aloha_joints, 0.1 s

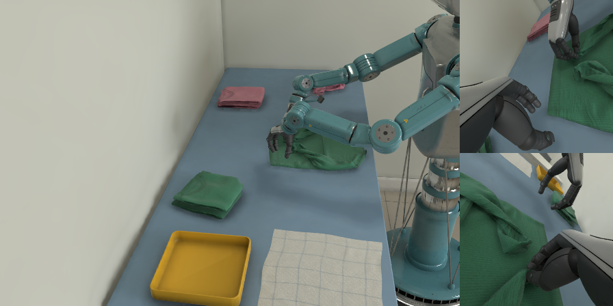R joints 61 4 -47 47 62 -59 -40, 603 -22 30, -1 0 -100, 46 89 0, 1, tips 14 38 124, 21 54 125, 4 55 124. L joints 58 23 -39 64 58 -65 -26, 629 179 81, 0 0 -100, -72 70 0, 48, tips 15 -15 124, 21 -78 125, 4 -78 125. Torso joints 317. Base. Camera 508 1650 966, 18 -84 -52, -98 -18 -4
[1.006, 0.402, -0.675, 1.125, 1.019, -1.140, -0.447, 0.49, 0.015, -0.015, 0.124, 0.021, -0.078, 0.125, 0.004, -0.078, 0.125, 1.062, 0.071, -0.825, 0.817, 1.074, -1.029, -0.696, 0.01, 0.014, 0.038, 0.124, 0.021, 0.054, 0.125, 0.004, 0.055, 0.124, 0.317, 0.000, 0.000, 0.000]

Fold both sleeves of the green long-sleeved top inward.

[1.006, 0.402, -0.675, 1.125, 1.019, -1.140, -0.446, 0.50, 0.015, -0.015, 0.124, 0.021, -0.078, 0.125, 0.004, -0.078, 0.125, 1.062, 0.074, -0.825, 0.826, 1.072, -1.033, -0.691, 0.44, 0.015, 0.014, 0.124, 0.021, 0.074, 0.124, 0.004, 0.074, 0.124, 0.317, 0.000, 0.000, 0.000]
